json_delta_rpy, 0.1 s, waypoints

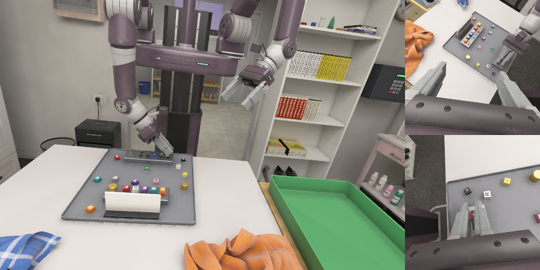R 293 -27 56, 0 67 -74, 100 0 0, 12. L 368 167 286, 30 -61 -73, -90 -43 -1, 94. Base. Camera 1004 2 433, -91 11 -39, 7 99 13

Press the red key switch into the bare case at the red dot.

{"right": {"position": {"x": -0.3, "y": 2.3, "z": -7.5}, "rotation": {"roll": 0.3, "pitch": -0.2, "yaw": -0.3}, "grip": 0.00}, "left": {"position": {"x": -0.4, "y": -0.3, "z": 0.2}, "rotation": {"roll": 0.0, "pitch": -0.1, "yaw": 0.0}}, "base": {"forward": 0.0, "left": -0.2, "turn_left": 0.0}}
